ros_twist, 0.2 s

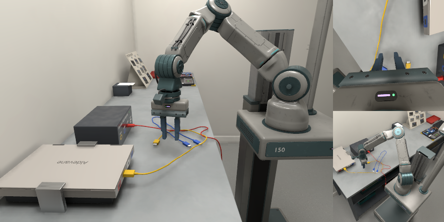R 186 -438 85, 3 0 -100, -26 -97 -1, 31. Base. Camera 841 -433 398, -94 -2 -33, -1 100 -3

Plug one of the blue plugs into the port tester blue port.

twist: {linear: {x: -0.179, y: 0.109, z: 0.000}, angular: {x: -0.03, y: 0.03, z: 1.62}}
gripper: {position: 0.031}
cmd_vel: {linear: {x: 0.000, y: 0.000}, angular: {z: 0.00}}
